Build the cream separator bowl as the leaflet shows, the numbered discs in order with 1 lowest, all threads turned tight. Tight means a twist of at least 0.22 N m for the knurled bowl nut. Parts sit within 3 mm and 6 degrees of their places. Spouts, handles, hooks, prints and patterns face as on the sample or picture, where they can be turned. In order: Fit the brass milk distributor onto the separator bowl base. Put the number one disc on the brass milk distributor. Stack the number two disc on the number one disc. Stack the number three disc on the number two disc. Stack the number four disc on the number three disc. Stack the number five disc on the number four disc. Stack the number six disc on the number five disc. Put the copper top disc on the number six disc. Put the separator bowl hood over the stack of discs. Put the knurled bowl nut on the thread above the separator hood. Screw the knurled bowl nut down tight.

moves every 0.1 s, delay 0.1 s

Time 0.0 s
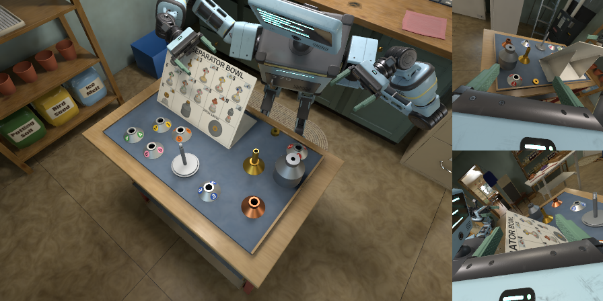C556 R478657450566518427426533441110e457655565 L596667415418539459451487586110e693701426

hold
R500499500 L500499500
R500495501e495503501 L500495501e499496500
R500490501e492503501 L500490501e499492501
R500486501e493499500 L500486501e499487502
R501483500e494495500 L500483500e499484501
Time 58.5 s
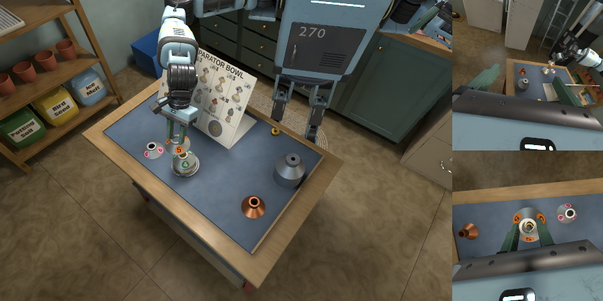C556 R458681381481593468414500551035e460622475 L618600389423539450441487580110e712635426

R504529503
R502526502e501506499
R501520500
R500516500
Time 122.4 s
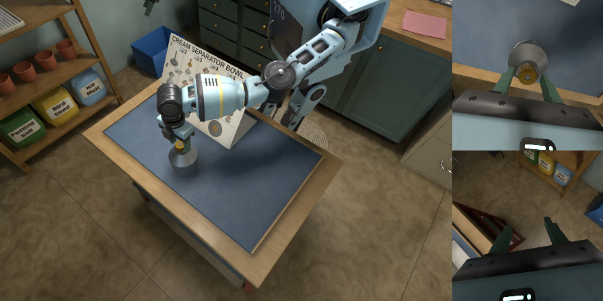C556 R403677570445582488478500598066e490621628 L460692383500600499581499441054e535638402

L506475503496500508500
L510476504494500511500
L512478505493500513500
L512479506493500515500
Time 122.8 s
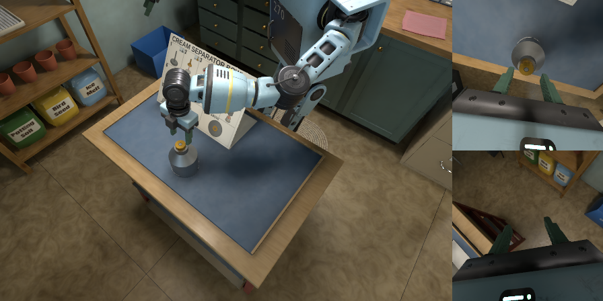C556 R403677570445582488478500598066e490621628 L462681384489599493580504441054e544636392

L512479507493500515500
L511479507493500514500
L510481507493500513500
L508486506495500510500
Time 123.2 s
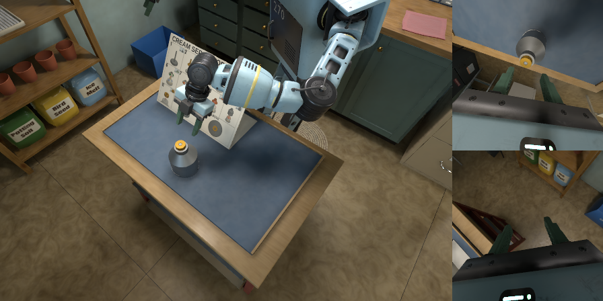C556 R403677570445582488478500598066e490621628 L467672386468593482578515440054e559636382

L505491504497500506500
L502495502
hold
hold
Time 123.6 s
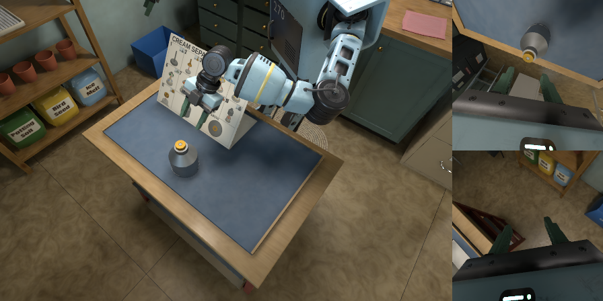C556 R403677571445582488478500598066e490621628 L470667388458588477576520439054e565636380

hold
hold
hold
hold
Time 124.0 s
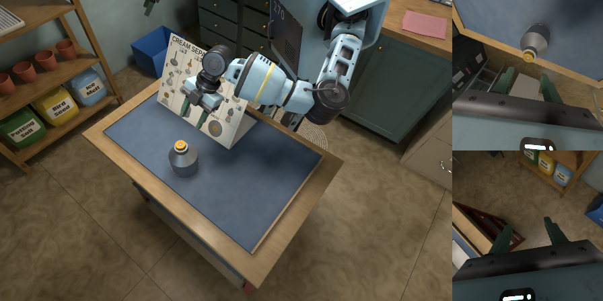C556 R403677571445582488478500598066e490621628 L470667388458588477576520439054e565636380

hold
hold
hold
hold
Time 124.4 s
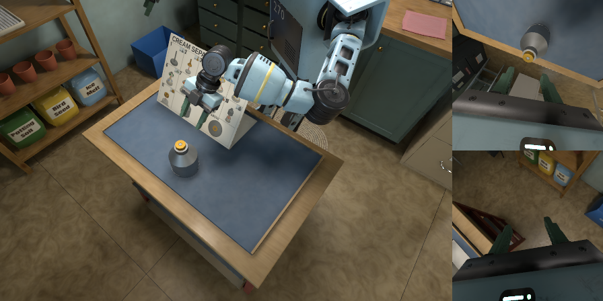C556 R403677570445582488478500598066e490621628 L470667388458588477576520439054e565636380

done
